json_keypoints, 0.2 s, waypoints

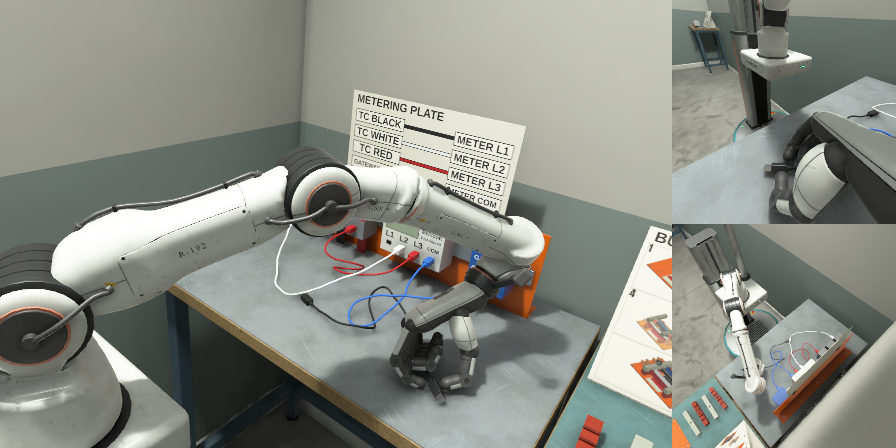R 528 -305 1, -37 -32 -87, -56 83 -7, 10, tips 25 44 155, 25 89 157, 9 61 105, -14 57 93, -31 55 84. Base. Camera -101 -543 596, 72 55 -42, 63 -77 8
{"arm": {"points": [572.0, -266.9, 106.3, 536.3, -317.8, 2.5, 519.5, -292.8, 0.4], "thumb": [24.6, 43.9, 154.8], "index": [24.9, 89.3, 156.9], "middle": [9.2, 61.3, 104.9], "ring": [-13.7, 57.1, 93.3], "little": [-30.5, 55.5, 84.4]}, "base": [0.0, 0.0, 0.000]}

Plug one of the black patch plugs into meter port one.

{"arm": {"points": [571.9, -267.0, 106.3, 534.9, -315.9, 2.4, 520.8, -294.7, 0.6], "thumb": [24.6, 48.9, 154.8], "index": [25.9, 84.3, 156.9], "middle": [9.1, 61.5, 104.9], "little": [-30.3, 55.5, 84.5]}, "base": [0.2, 0.0, 0.000]}
